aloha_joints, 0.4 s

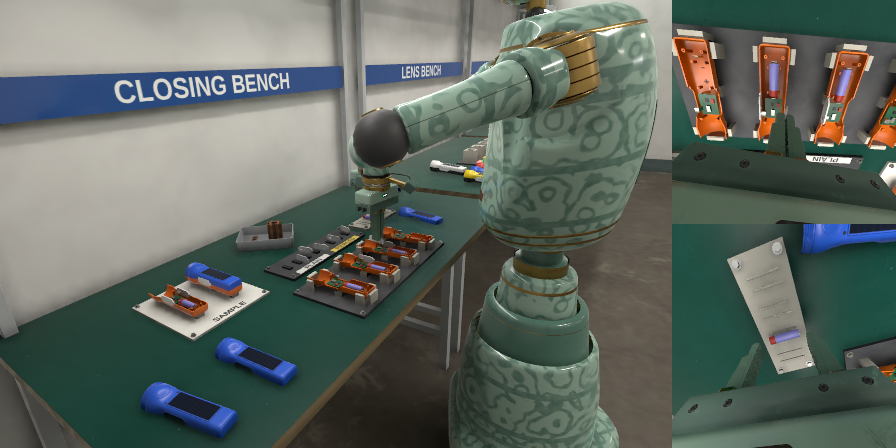R joints 68 39 -82 97 95 -98 24, 469 -189 46, 0 0 -100, -90 43 0, 61. L joints 81 29 -101 110 97 -93 83, 398 90 72, 1 0 -100, 50 87 0, 1. Torso joints 319. Base. Camera 248 1013 452, 25 -90 -35, -97 -25 -5
[1.422, 0.498, -1.760, 1.913, 1.697, -1.624, 1.442, 0.01, 1.180, 0.680, -1.437, 1.689, 1.660, -1.704, 0.411, 0.55, 0.319, 0.000, 0.000, 0.000]

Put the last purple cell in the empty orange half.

[1.403, 0.510, -1.775, 1.921, 1.671, -1.602, 1.588, 0.00, 1.181, 0.680, -1.438, 1.690, 1.659, -1.704, 0.413, 0.55, 0.319, 0.000, 0.000, 0.000]
